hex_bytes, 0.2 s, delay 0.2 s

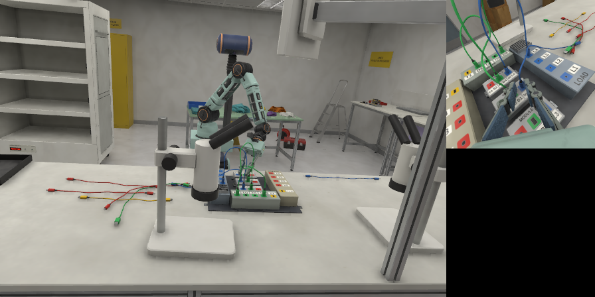R 144 524 1290, -35 59 -73, -91 -2 42, 23. Base. Camera 606, 2 31 95, 100 -8 0

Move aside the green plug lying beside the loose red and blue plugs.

A167F569081E7E87E2D49800800800
